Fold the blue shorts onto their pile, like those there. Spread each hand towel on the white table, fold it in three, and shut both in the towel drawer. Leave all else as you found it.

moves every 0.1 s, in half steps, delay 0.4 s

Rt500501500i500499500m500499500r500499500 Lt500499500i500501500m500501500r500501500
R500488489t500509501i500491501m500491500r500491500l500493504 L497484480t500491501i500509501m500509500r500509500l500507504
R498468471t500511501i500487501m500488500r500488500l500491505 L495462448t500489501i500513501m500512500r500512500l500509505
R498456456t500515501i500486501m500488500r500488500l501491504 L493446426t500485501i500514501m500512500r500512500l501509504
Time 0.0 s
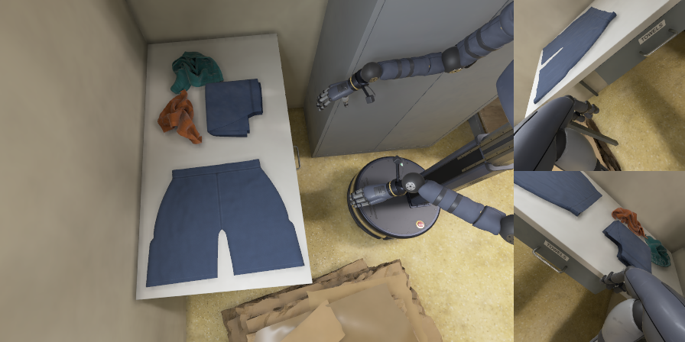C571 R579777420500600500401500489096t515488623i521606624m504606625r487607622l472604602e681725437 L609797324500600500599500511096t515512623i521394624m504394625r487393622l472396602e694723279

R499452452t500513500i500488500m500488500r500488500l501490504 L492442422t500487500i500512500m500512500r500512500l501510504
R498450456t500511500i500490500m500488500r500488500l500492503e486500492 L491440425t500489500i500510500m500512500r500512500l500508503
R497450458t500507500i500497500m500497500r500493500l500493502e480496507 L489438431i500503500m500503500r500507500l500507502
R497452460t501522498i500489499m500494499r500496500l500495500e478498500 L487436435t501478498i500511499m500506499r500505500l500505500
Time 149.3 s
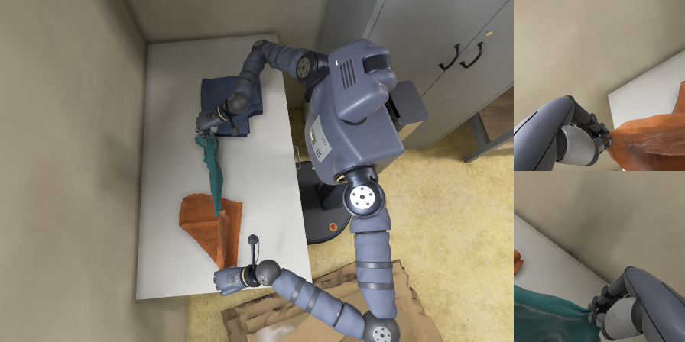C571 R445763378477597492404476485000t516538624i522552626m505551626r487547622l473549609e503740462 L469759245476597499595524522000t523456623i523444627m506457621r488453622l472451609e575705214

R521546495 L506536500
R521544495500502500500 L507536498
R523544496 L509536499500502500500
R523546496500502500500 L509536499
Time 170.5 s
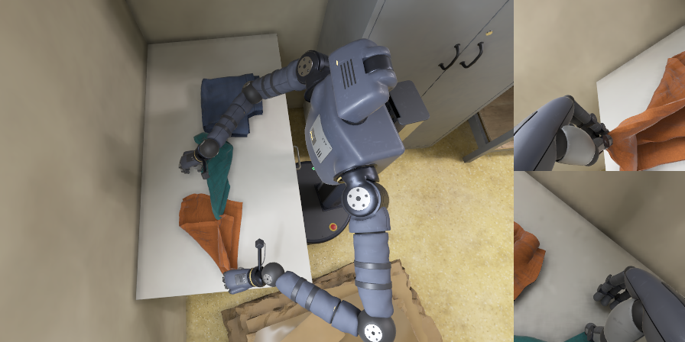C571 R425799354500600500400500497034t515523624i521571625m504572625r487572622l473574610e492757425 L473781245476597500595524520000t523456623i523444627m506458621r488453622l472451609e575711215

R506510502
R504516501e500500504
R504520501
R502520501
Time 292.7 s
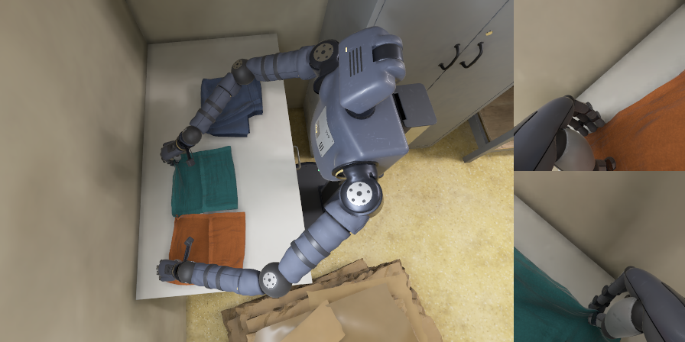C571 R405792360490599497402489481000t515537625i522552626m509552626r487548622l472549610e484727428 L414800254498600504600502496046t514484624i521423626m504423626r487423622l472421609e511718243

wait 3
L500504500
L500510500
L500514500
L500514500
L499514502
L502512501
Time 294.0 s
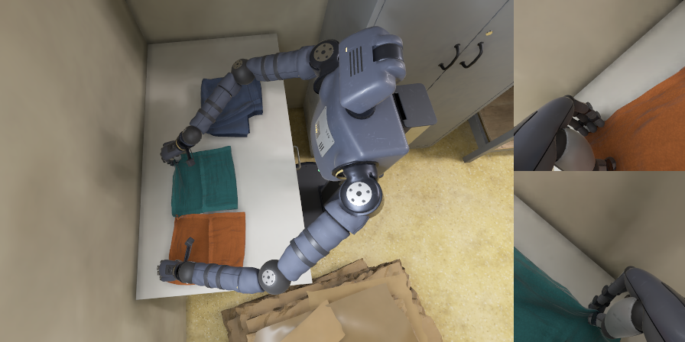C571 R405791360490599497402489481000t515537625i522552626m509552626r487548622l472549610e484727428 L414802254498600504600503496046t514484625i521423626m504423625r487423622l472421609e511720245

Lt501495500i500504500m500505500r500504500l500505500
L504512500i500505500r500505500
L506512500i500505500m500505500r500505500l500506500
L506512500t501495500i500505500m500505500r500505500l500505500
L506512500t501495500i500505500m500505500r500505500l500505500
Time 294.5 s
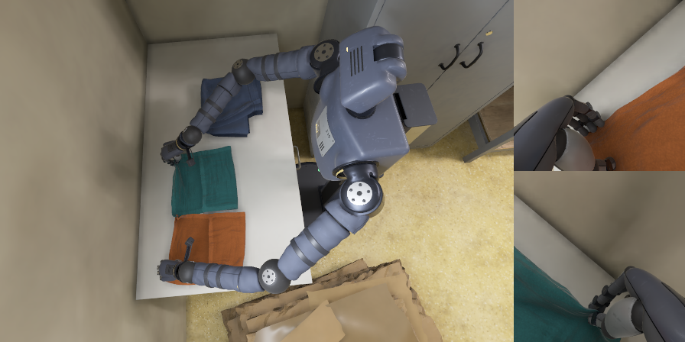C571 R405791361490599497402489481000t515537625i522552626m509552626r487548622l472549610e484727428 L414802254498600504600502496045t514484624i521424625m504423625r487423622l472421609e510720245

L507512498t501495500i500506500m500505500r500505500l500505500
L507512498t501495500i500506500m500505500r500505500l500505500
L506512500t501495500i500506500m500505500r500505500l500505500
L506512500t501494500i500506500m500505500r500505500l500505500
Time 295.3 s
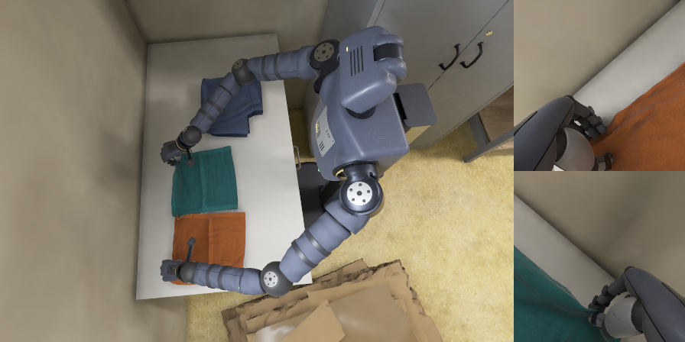C571 R405791361490599497402489481000t515537625i522552626m509552626r487548622l472549610e484727428 L416802254498600504600502496026t514477625i521436626m504436625r487436622l472435609e512720243

L506512500t500493500i500507500m500505500r500506500l500505500
L506512500t500493500i500507499m500506500r500506500l500505500
L506512500t500493500i500508498m500506500r500506500l500505500
Lt500492499m500505500r500506500l500505500
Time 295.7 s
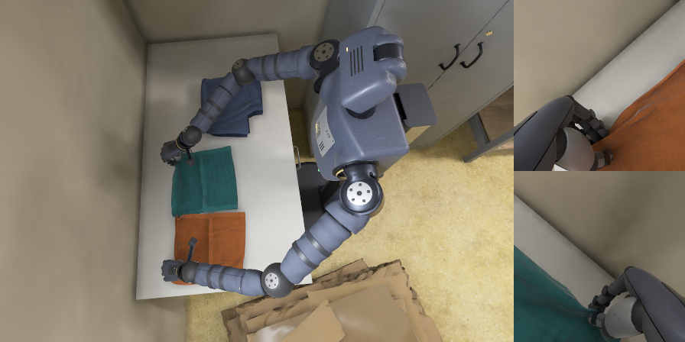C571 R405791361490599497402489481000t515537625i522552626m509552626r487548622l472549610e484727428 L417802254498600504600503496014t515472625i521443626m504442626r487443622l472441609e513720242

Lt500497499i500504499m500506499l500505500
Lt502479493i498512495m501506497
Lt504463484i497521491m501510495
Lt507452473i496527486m501513492
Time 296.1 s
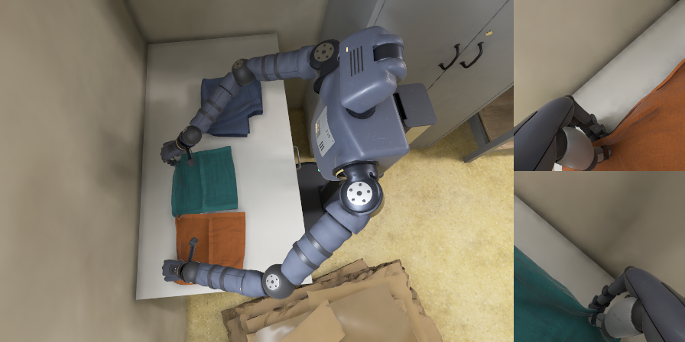C571 R405791361490599497402489481000t515537625i522552626m509552626r487548622l472549610e484727428 L417802254497600504600503496004t515467626i522448626m504448626r487450622l472447609e513719242

hold
hold
Li496527486
hold
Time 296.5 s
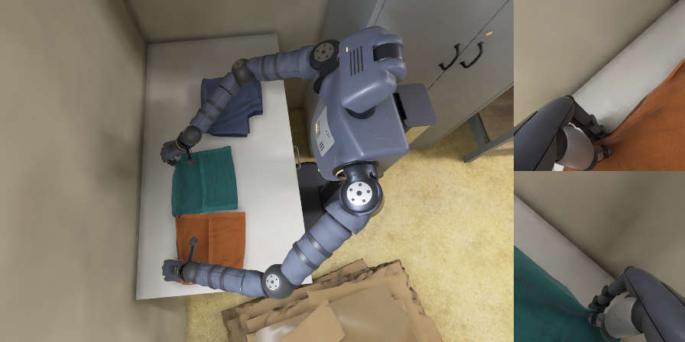C571 R405791361490599497402489481000t515537625i522552626m509552626r487548622l472549610e484727428 L417802254497600504600503496003t514466625i521449626m504449626r487453622l472451609e513719242

hold
L504504501
R501500498 L504498500
R503500499 L504492500
R504498501 L504484500
R506498502 L507478498499498502500e507480483
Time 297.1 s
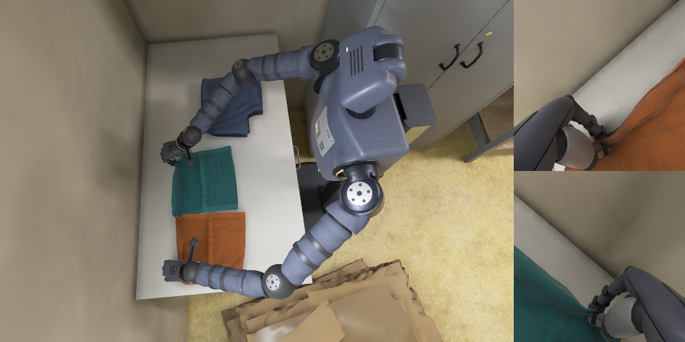C571 R405791360490599497402489481000t515537625i522552626m509552626r487548622l472549610e484727428 L417802254497600504600503496002t516465625i522448626m509448626r487453622l472451609e513719241

R506498502 L509476499500496506500e511478478
R506496502499500502500 L511474500502496507500
R506496502 L515474500502496507500
R506496502499500502500 L520472499500496506500
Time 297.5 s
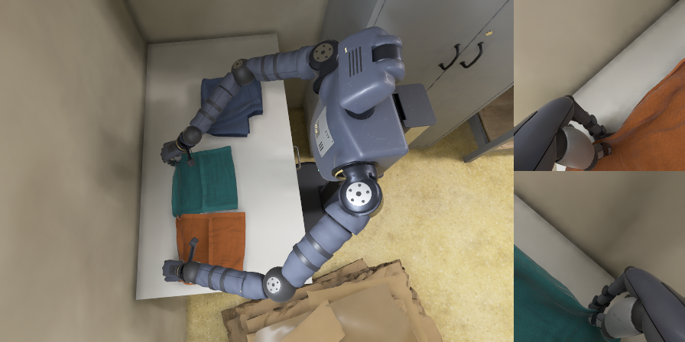C571 R405791360490599497402489481000t515537625i522552626m509552626r487548622l472549610e484727428 L418800254498600504600502496002t516465625i522448626m509448626r487453622l472451609e514718240

R506494500 L522472500500496506500
R506496500 L514482501500496504500
hold
hold
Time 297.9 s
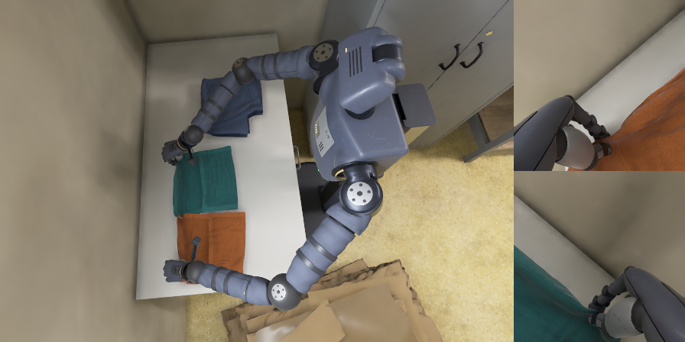C571 R407791361489599497402488481000t515537625i522552626m509552626r487548622l472549610e485727430 L420795254493600504600507499002t516465625i522448626m509448626r487453622l472451609e518714235

hold
hold
hold
hold
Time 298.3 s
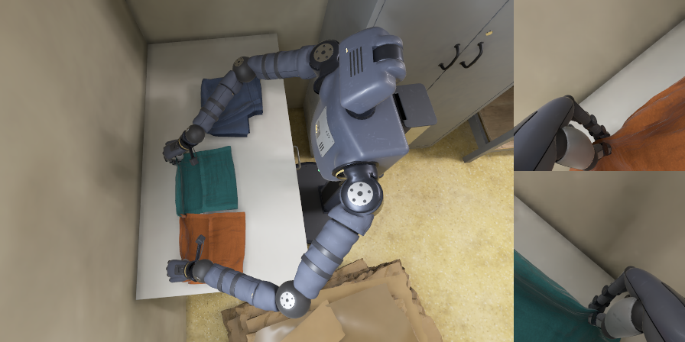C571 R408790361488599496403488481000t515537625i522552626m509552626r487548622l472549610e485727431 L423791254489599503599510501002t516465625i522448626m509448626r487453622l472451609e522713231

hold
R514488503499500504500 L513488501500500504500
R526478506497500507500 L527478502499500508500
R533474509497500507500 L536474501499498508500
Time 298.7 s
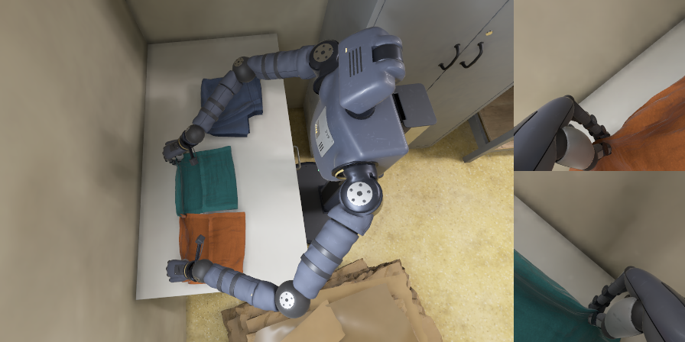C571 R408790361488599496403488481000t515537625i522552626m509552626r487548622l472549610e485727431 L423791254490599504599510501002t516465625i522448626m509448626r487453622l472451609e522713231

R534476507497500507500 L535476503501498509500
R532482506497500507500 L535482503500498511500
R532488506497500507500 L535486503500498511500
R534492507496500509500 L535490505500500511500
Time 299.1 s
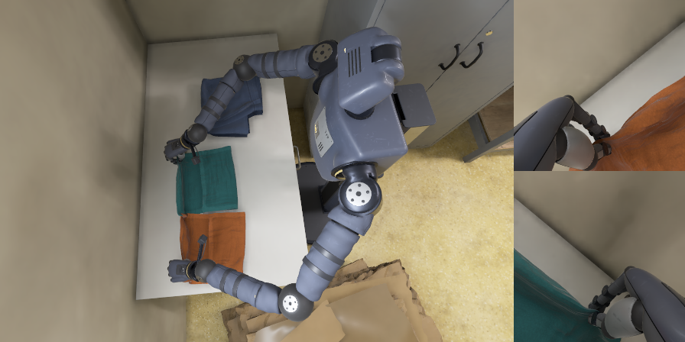C571 R410788361486599495403485481000t515537625i522552626m509552626r487548622l472549610e486728434 L425789254487599503599513501002t516465625i522448626m509448626r487453622l472451609e526713228

R536492506497500512500e518506526 L536490506500500511500
R538494507497500512500 L539492505500498511500
R536494506497500512500 L540494503499498513500
R538498507498500510500 L542498504499498513500
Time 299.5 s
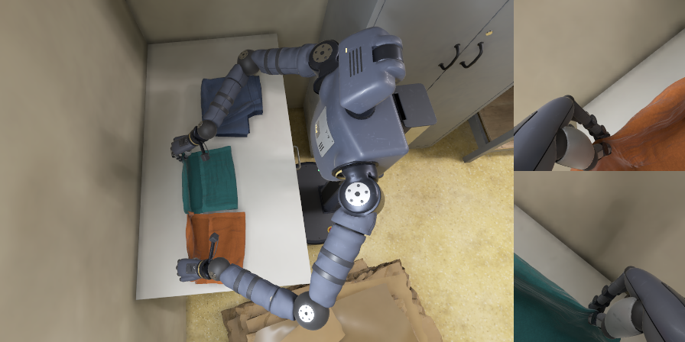C571 R417784363480598493404479482000t515537625i522552626m509552626r487548622l472549610e490729440 L433785254479598503598521503002t516465625i522448626m509448626r487453622l472451609e535713223

R536498506498500510500 L539498505500500511500
R525500503 L523498503500500506500
hold
L499502502
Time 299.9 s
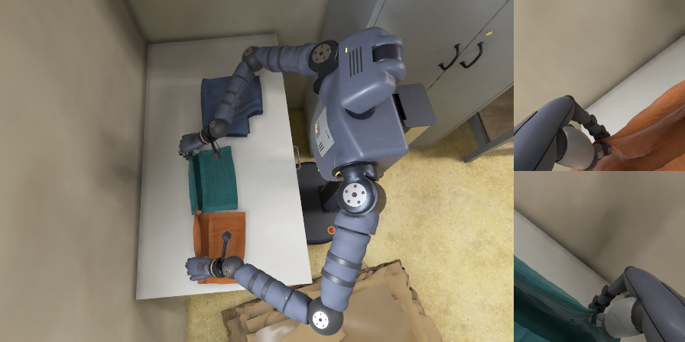C571 R424782364471595491406470482000t515537625i522552626m509552626r487548622l472549610e494731446 L441783255471596502596529504002t516465625i522448626m509447626r487453622l472451609e545715220

hold
hold
R500498500499500502500
L502498501
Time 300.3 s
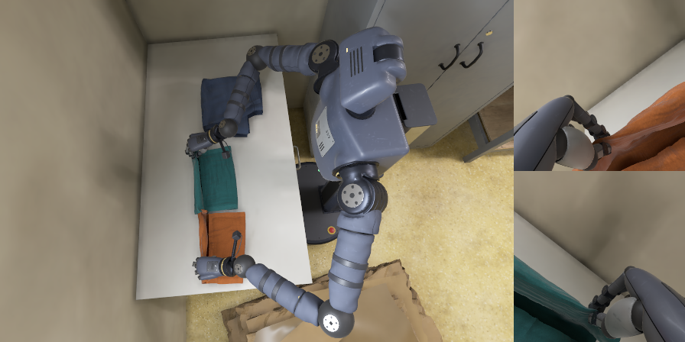C571 R430782364467594491408466482000t515538625i522553626m509552626r487548622l472549610e497733448 L446782256466594502594534504002t516464625i522448626m509447626r487453622l472451609e550716219

L500498500
hold
hold
hold
